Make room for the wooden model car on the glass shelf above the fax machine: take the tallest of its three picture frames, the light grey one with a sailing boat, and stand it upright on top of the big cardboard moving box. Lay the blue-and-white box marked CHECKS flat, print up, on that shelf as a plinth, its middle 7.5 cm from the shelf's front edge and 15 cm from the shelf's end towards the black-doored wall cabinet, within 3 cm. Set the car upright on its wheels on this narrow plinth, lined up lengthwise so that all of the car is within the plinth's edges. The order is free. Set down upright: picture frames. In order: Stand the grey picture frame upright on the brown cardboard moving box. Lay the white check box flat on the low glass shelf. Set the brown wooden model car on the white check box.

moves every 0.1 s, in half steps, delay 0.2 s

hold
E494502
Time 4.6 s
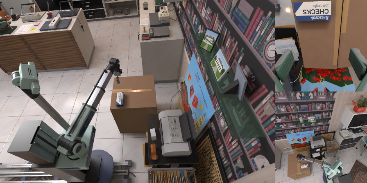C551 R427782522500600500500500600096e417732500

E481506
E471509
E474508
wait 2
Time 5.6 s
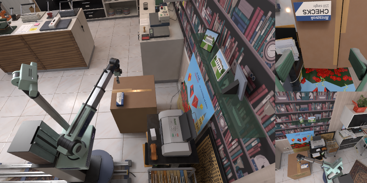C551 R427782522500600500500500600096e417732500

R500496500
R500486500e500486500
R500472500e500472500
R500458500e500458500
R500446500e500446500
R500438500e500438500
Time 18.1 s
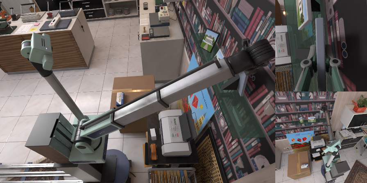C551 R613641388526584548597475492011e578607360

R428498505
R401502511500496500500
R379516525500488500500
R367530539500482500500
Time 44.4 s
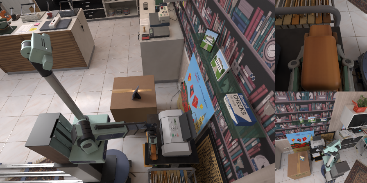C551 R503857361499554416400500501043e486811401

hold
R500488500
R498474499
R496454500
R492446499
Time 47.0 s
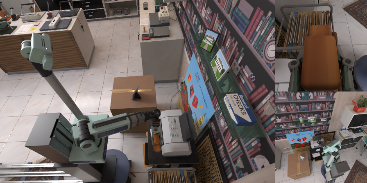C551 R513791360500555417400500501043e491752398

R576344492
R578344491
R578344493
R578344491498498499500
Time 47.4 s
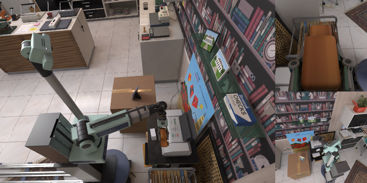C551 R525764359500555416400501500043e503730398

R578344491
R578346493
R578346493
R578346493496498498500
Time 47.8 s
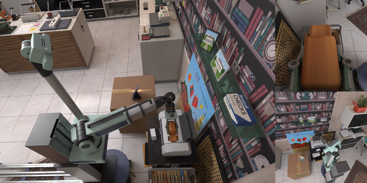C551 R538738357501555416400501499043e516708397

R576344492
R576346492
R577344490
R577346490
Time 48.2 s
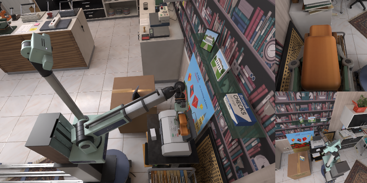C551 R551711356502554416400502498043e529685397

R576346492498498499500
R573348493
R573350493
R565364492
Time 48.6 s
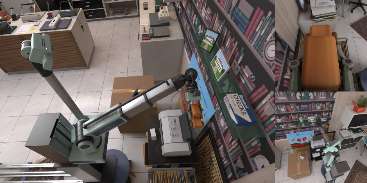C551 R564684355503554416400502498043e542661397

R556384492
R542414494
R529440498
R516466498
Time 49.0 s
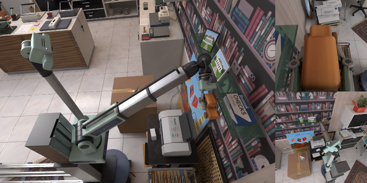C551 R575662353503554416400502498043e553642396

hold
R502496501
hold
hold
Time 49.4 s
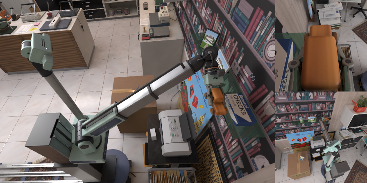C551 R578656353503553415400502497043e555638396

hold
R515500500
R535500500
R564500500502502501500
R583500500501504503500
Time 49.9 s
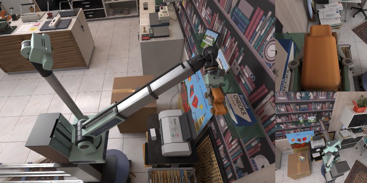C551 R579656353503553415400502497043e557638396

R597500499
R601500499501502503500
R598504500502502501500
R591512501502502501500
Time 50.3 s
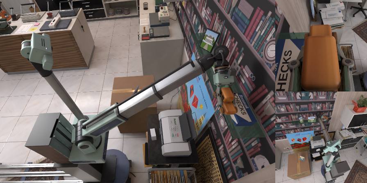C551 R594656353501554416400501499043e574637396

R576526501
R557534499
R533538499
R515534500
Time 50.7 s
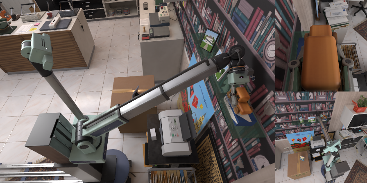C551 R609659353500554416400500501043e588640396

R504522500
R500510500
hold
hold
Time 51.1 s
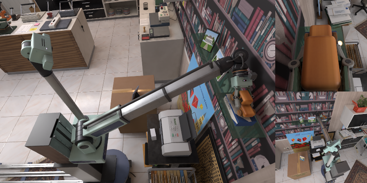C551 R612664353500554416400500500043e590644396

hold
hold
R500500500500500500523
hold
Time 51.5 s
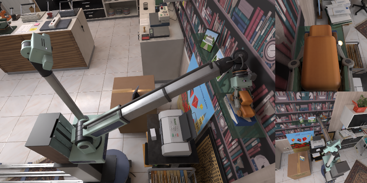C551 R612664353500554416400500500043e590644396

hold
hold
hold
hold
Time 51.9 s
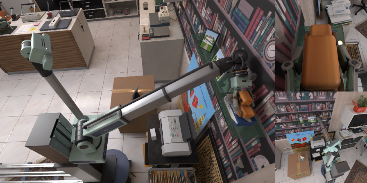C551 R612664353500554416400500500066e590644396

R500492500
R500476500
R500454500
R500432500
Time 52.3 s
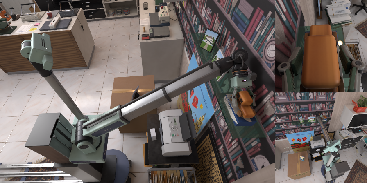C551 R612663353500554416400500500066e590643396

R495416502500500500503
R486408507498498499500
R470406518498496499513
R453408527497494497500
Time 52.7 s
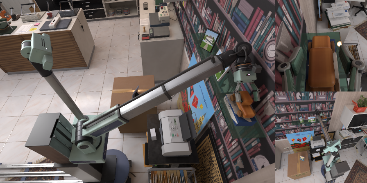C551 R611650354500554416400500500070e589631397

R443414534495492496508
R441422535496492494500
R449436530495494496503
R462450522497496497500
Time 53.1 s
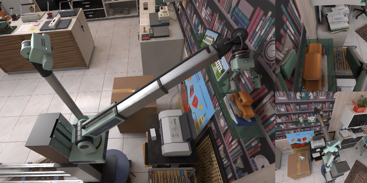C551 R602635359505553415400503496087e579618402

R476468515
R488484508
hold
R500500500
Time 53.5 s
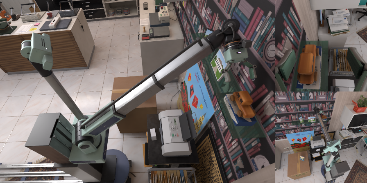C551 R597628362507552415400504494090e573612405

hold
hold
hold
hold
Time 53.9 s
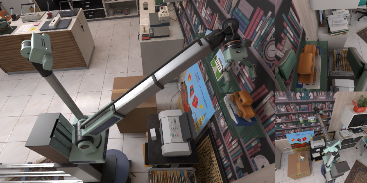C551 R597628362507552415400504494090e573612405

hold
hold
hold
hold
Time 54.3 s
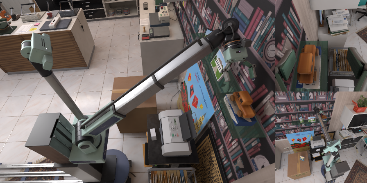C551 R597628362507552415400504494090e573612405

done
